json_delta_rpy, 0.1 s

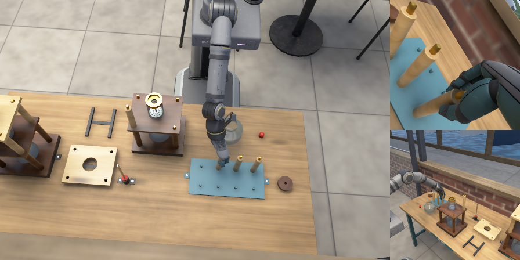R 665 46 117, 0 0 -100, 94 34 0, 16, tips 13 22 104, 18 51 106, 3 50 105. Base. Camera 1095 -57 1206, -45 0 -90, -6 100 3

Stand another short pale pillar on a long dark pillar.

{"arm": {"position": {"x": 0.1, "y": -0.1, "z": 7.0}, "grip": 0.02}}
